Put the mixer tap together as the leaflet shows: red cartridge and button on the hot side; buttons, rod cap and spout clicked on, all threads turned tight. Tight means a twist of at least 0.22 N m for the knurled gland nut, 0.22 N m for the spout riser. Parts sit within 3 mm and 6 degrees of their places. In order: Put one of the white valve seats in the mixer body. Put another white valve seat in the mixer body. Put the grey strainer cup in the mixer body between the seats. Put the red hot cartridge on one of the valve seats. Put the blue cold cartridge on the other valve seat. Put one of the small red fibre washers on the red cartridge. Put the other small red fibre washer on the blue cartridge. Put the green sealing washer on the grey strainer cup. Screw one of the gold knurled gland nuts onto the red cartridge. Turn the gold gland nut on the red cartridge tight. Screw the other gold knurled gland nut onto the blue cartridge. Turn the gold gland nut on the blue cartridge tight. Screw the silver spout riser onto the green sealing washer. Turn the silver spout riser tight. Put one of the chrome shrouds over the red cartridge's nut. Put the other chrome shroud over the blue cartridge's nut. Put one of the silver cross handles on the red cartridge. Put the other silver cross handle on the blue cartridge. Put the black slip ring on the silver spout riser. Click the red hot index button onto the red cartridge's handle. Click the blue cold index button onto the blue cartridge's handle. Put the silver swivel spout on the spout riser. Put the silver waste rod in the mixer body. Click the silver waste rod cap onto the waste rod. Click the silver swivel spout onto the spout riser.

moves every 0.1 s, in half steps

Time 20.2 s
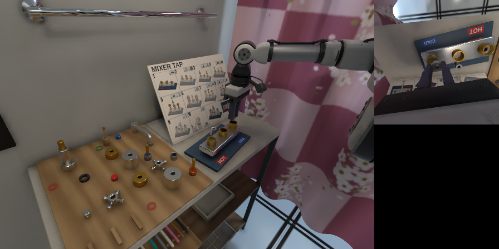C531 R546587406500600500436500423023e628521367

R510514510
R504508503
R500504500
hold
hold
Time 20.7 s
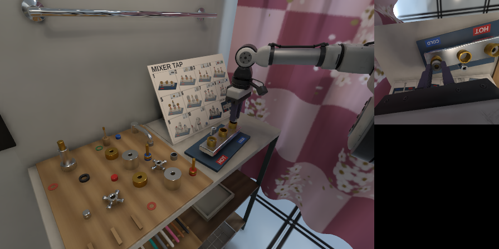C531 R548590408500600500436500423023e628522367

R500504502
R499510504
R497512504
R498510500
R500510500e502498500
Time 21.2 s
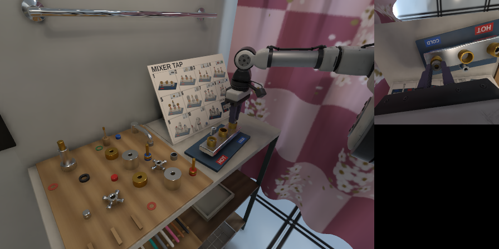C531 R547592408500600500436500423023e628523368

R500510500
R500506500
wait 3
R500500500500500500515
R500500500
hold
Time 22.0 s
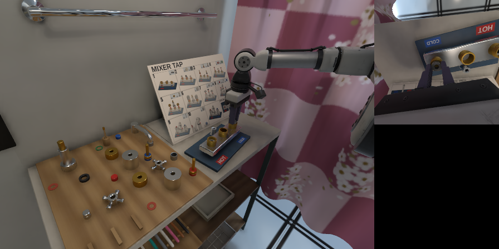C531 R547593408500600500436500423023e628523368

hold
hold
hold
R492492497
R482480489
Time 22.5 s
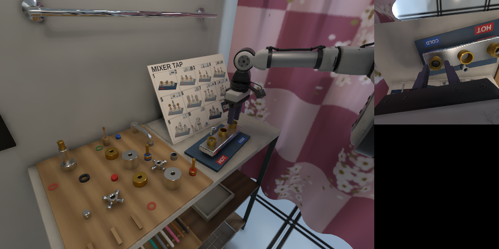C531 R546592408500600500436500423038e628523368

R462476475
R441482459e465490524
R422492447e449490533
R413498443e440494538
R409502441e436502539
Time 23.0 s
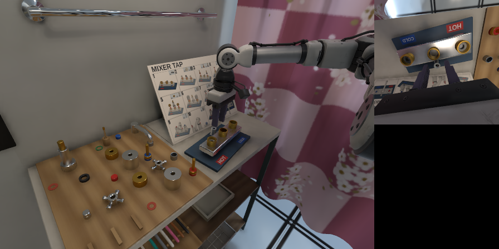C531 R530589397500600500436500423038e618521375

R410502439e426504539
R410502439e422500536
R411502441
R411506441
R411514441
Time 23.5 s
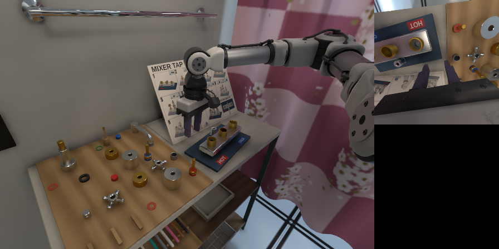C531 R506590381500600499436500424038e596522384

R420530447e413512521
R435548457e422520514
R456556472
R480552486
R495536495
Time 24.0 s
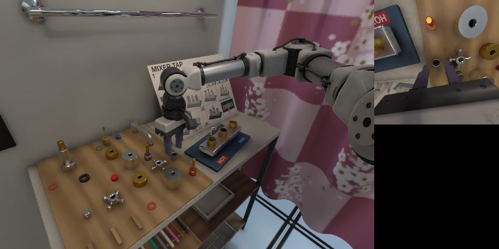C531 R491602371500600499435499424038e579528388

R498516498
R500504500502498500500
hold
R500500500500500500500
R500506500
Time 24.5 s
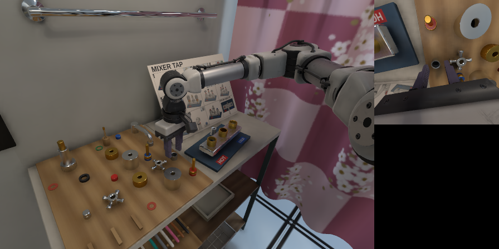C531 R491603371500600500436500423038e579529388

R502518502
R504522503
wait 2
R500500500
hold
R500500500500500500462
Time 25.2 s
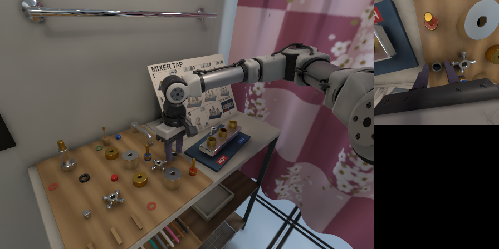C531 R492607371500600500436500423038e579531388

hold
hold
hold
hold
hold
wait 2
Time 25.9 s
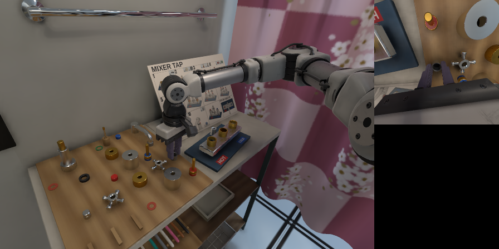C531 R492607371500600500436500423022e579531388

R500490500
R502470502
R515448509
R535436519e544456494
R556438529
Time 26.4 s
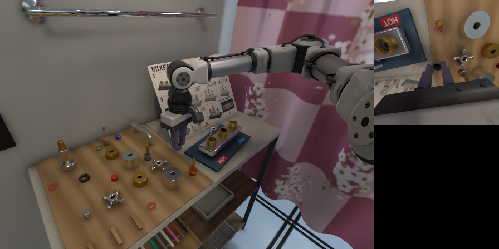C531 R495597373500600500436500423022e584526387

R573450536
R584462542
R587468545e589480470
R589470547e590478464
R589474545e583482460
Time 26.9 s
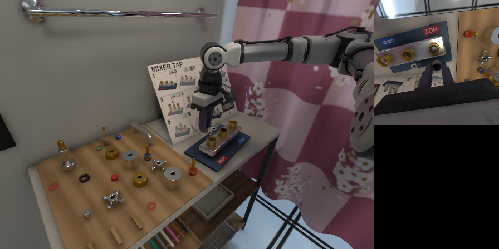C531 R519586385500600500436500423022e607519380

R585480544e577490459
R580492541e564494461
R561506532
R535520519
R515524507
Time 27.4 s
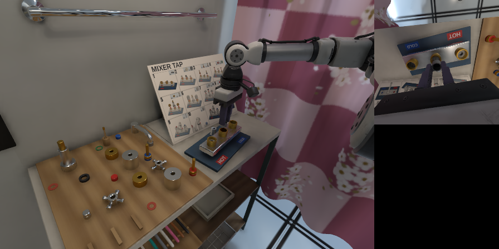C531 R535586393500600500436500423022e622519371

R506516503
R500506500
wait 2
R500500500
hold
R500504500
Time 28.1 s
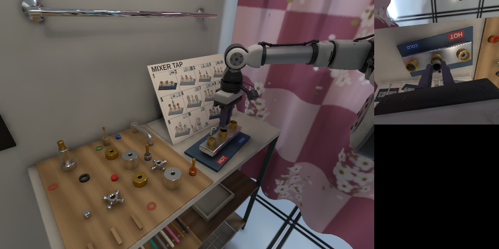C531 R535588393500600500436500423022e623520371

R502510500
R502514498
R500514498
R498514500
R500518500
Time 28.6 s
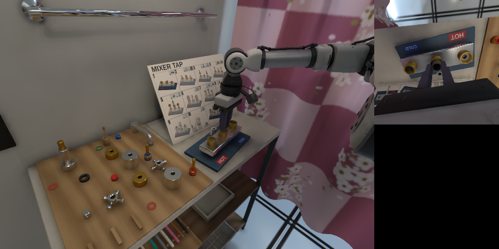C531 R535591393500600500436500423022e623522371

R500516500
hold
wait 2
R500500500500500500510
hold
hold
